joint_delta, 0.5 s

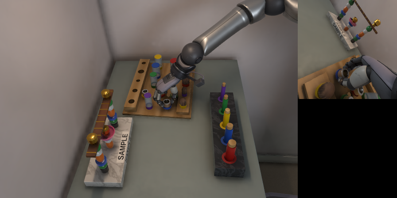R joints 101 47 58 86 -96 -31 24, 601 -167 40, 0 0 -100, 93 38 0, 22, tips 13 22 104, 20 57 105, 6 57 104, -8 34 54. Torso joints 733. Base. Camera 475 486 687, 21 -70 -68, -98 -19 -10

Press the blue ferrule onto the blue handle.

R607548524644475391581484t501509497i499495499m499494498r500500496 B500500500
